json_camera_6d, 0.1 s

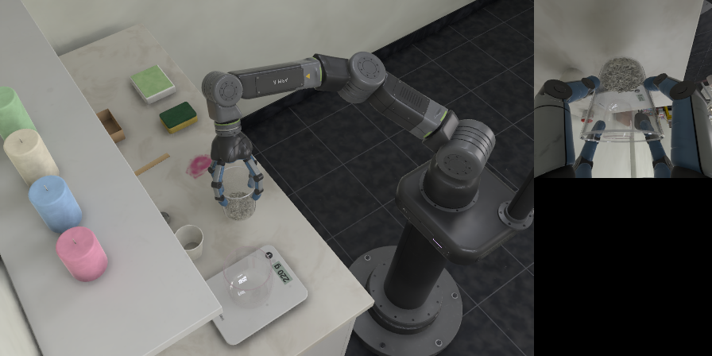R -69 32 1289, 12 91 39, 81 14 -57, 90, tips 0 -55 147, 51 -1 146, 1 51 146, -52 0 146. Camera 1193, -2 -58 -81
{"arm": {"position": [-0.069, 0.032, 1.289], "rotation": [0.577, -0.383, 0.721, 0.807, 0.137, -0.574], "gripper": 0.090, "thumb": [0.000, -0.055, 0.147], "index": [0.051, -0.001, 0.146], "middle": [0.001, 0.051, 0.146], "ring": [-0.052, 0.000, 0.146]}}

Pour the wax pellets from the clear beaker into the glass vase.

{"arm": {"position": [-0.069, 0.031, 1.287], "rotation": [0.559, -0.390, 0.732, 0.821, 0.133, -0.556], "gripper": 0.075, "thumb": [0.000, -0.039, 0.145], "index": [0.025, -0.001, 0.141], "middle": [0.000, 0.027, 0.142], "ring": [-0.029, 0.001, 0.141]}}
